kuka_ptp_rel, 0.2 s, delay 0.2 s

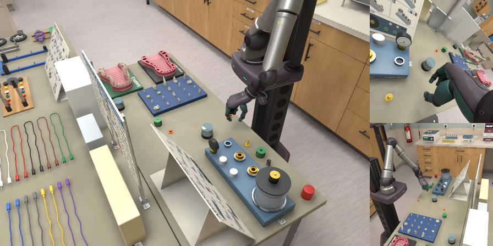R joints -93 32 -31 124 -40 35 125, 302 271 86, 1 0 -100, 91 -41 1, 16, tips 15 23 124, 16 65 124, 6 44 73, -10 40 66, -21 39 59. Torso joints 678. Base. Camera 792 1080 923, -23 -70 -67, -94 35 -5

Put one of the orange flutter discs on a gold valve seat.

PTP_REL {A1 -0.62, A2 -0.32, A3 -0.71, A4 2.56, A5 0.85, A6 -0.23, A7 2.94}
GRIP(7.9)
SET_thumb({thumb_x 0.0, thumb_y -7.5, thumb_z 2.4})
SET_index({index_x -0.7, index_y 8.5, index_z 2.3})
SET_middle({middle_x 0.0, middle_y 0.0, middle_z 3.8})
SET_ring({ring_x 0.1, ring_y 0.0, ring_z 2.9})
SET_little({little_x -0.2, little_y 0.1, little_z 3.9})
